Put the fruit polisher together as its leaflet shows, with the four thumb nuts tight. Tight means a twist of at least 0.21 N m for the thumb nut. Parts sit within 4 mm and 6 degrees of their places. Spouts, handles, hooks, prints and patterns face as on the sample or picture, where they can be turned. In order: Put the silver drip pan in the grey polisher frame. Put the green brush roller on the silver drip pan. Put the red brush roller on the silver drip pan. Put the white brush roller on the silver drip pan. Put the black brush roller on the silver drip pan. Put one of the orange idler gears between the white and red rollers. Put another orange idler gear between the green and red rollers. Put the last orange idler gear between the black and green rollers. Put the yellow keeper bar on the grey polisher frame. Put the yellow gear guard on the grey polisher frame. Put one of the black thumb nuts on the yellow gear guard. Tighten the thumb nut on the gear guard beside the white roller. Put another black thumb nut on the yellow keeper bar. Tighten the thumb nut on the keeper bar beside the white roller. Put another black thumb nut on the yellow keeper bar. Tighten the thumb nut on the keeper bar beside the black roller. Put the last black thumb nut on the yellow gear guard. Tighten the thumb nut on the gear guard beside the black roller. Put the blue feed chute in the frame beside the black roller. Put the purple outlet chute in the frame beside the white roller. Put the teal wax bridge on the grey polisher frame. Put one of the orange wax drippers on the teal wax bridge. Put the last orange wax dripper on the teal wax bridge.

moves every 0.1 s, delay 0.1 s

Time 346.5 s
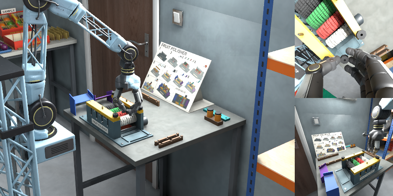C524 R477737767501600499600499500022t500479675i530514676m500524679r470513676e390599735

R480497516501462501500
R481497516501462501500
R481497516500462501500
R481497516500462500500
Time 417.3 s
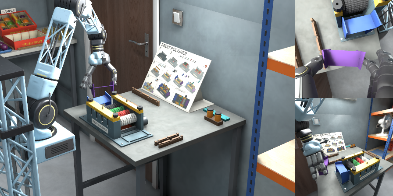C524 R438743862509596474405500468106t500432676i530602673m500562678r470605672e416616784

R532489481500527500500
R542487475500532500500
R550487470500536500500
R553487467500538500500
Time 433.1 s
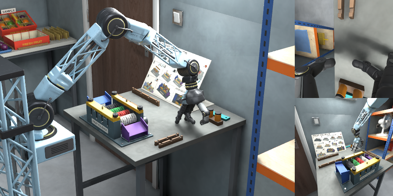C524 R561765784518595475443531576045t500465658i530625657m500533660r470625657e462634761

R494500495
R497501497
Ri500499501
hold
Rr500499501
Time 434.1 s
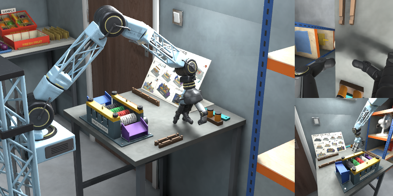C524 R558763782518595475444531577045t500465658i530625657m500533660r470624657e460631760

R501475504499520499500
R503476506499522499500
R503483510500520499500
R503491512500517499500
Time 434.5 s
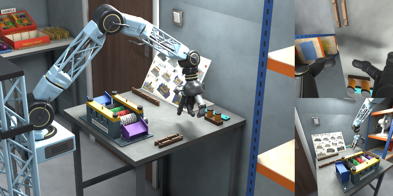C524 R559753784513595471465532588045t500465658i530624657m500533660r470624657e458631763

R504496513499518499500
R505500518499521499500
R507504526499527498500
R509506534499531498500
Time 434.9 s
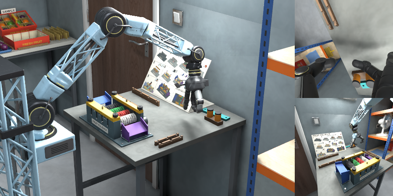C524 R560751789506595468490532594045t500465658i530624657m500533660r470624657e461636768

R511509540498534498500
R512511540498533498500
R510510535498529498500
R507508528499523499500
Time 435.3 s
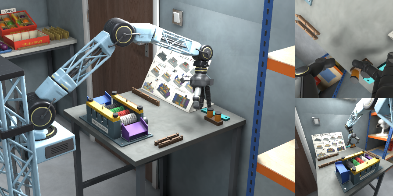C524 R564754804493594466534534588045t500465658i530624657m500533660r470624657e470652781

R505506519499516499500
R504504512500510500500
R502502508500506500500
R501501504500504500500
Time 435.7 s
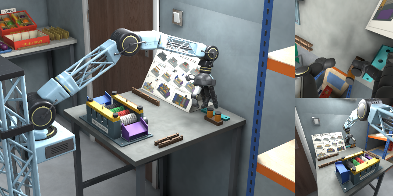C524 R566757813486593467555535576045t500465658i530624657m500533660r470624657e475664786

R500501502
hold
hold
hold
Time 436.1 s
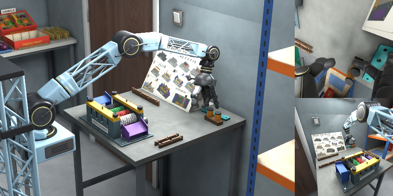C524 R566757814484593468558535573045t500465658i530624657m500533660r470624657e476666787

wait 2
R498502499
R497503498
R496504497
R496504497
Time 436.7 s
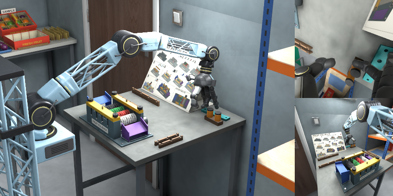C524 R566757814484593468558535574045t500465658i530624657m500533660r470624657e476665787

R496505497501500500500
R496504498
R497505498
R499505499
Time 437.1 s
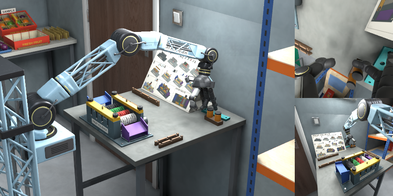C524 R564759813484594469558534574045t500465658i530624657m500533660r470624657e475663786

R500506499
R500506500
R500506500
R500499500
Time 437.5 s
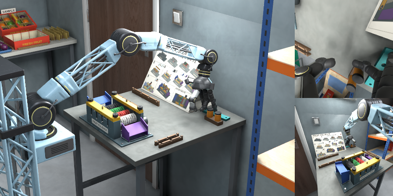C524 R564761812485594469558534574045t500465658i530625657m500533660r470624657e475663786

hold
R500499500i500500499
Ri500500499
hold
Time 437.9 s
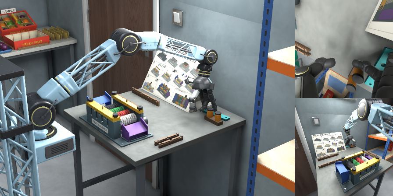C524 R564761813485594469558534574045t500465658i530625657m500533660r470624657e475663786

Ri500498502
Ri500499501
R499501500499500500500i500499502
Ri500498502
R499502500i500499501
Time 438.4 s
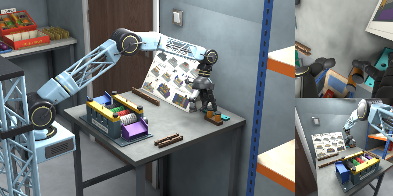C524 R564761812485594469558534574045t500465658i530625656m500533660r470624657e475663786

R500502500499500500500
Ri500500501
R500502499499499500500
R499502498
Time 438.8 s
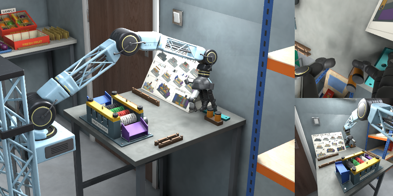C524 R564761812485594469558534574045t500465658i530625656m500533660r470624657e474663786

R499501497499498501500
R498502496499497501500i500498502
R498502495499496501500
R497502495498496500500
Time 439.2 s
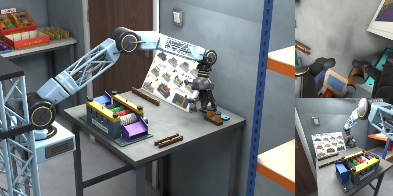C524 R564762812486594469556533576045t500465658i530626656m500533660r470624657e474661785

R497502495498495500500i500498502
R496502494498495501500i500498502
R496501494499495501500
R497502494499495501500
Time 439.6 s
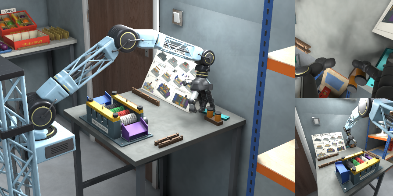C524 R562762810489594468552533579045t500465658i530627655m500533660r470624657e472658785

R496502494498495501500
R496502494498496501500i500497502
R496502495498496501500i500496503
R497501495498496501500
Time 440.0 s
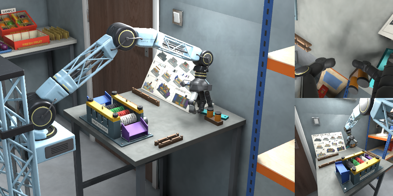C524 R561762808490594468548533582045t500465658i530628654m500533660r470624657e471655783

R497502496
R498502497
R499502497498499501500
hold
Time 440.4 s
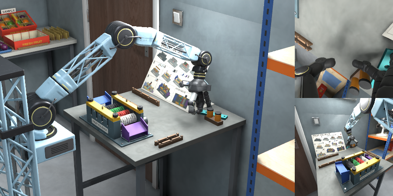C524 R560762806491594467545533583045t500465658i530627654m500533660r470624657e470654783

Ri500495504
hold
Ri500494505
Ri500494505
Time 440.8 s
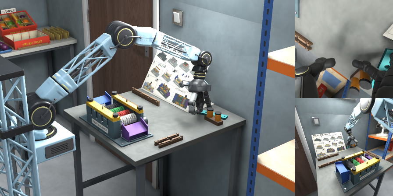C524 R560762806491594467544533583045t500465658i530626655m500533660r470624657e470653783

Ri500494506
hold
R499502498498498501500i500493506
R498502497497498501500i500493507
R496502496497497501500
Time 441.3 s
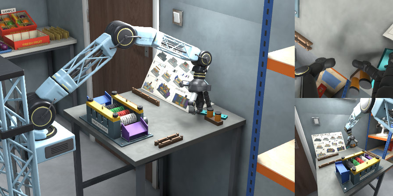C524 R560762806491594468544533584045t500465658i530626655m500533660r470624657e470653782

R495502495497497501500
R493502493497496501500
R492502491497496501500i500492507
R492502490497496501500
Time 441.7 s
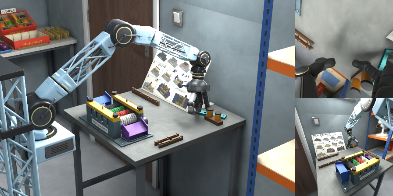C524 R559762804492594467541533585045t500465658i530626656m500533660r470624657e468651782

R491502489497496501500i500492507
R491502488497496501500
R490502487498496501500i500494505
R490502487497496501500
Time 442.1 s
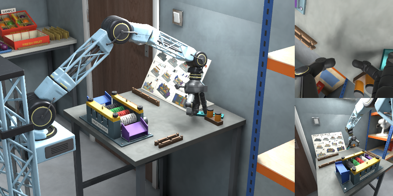C524 R556762800494594466537533587045t500465658i530625656m500533660r470624657e465646780

R491502486497496501500i500494505
R491502486497496501500i500493506
R492502484498496501500
R491502484497496501500
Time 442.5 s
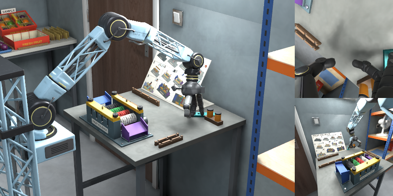C524 R552762795496594466532533589045t500465658i530625656m500533660r470624657e463642777

R492502484497495501500
R492501482497494501500
R492502480497493501500
R491502480498493501500
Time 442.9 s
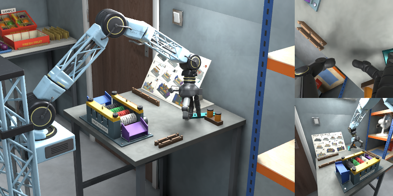C524 R549761789498594466527533590045t500465658i530625657m500533660r470624657e460637774

R491502480498492501500
R491501479497491500500
R491501480497491500500
R491502481498491501500i500494505
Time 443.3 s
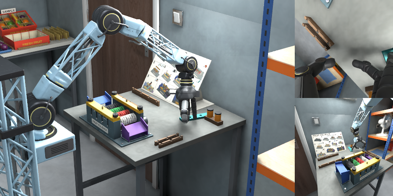C524 R546761781501594466517533593045t500465658i530624657m500533660r470624657e456632769

R491502481498490501500
R491502482497491500500
R491501484497492500500i500495504
R492502486497493500500
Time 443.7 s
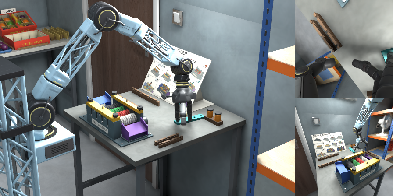C524 R543761774505594466506533594045t500465658i530623658m500533660r470624657e453628765

R494502489498494500500
R495502492498495500500
R497502494i500496503
R498502496
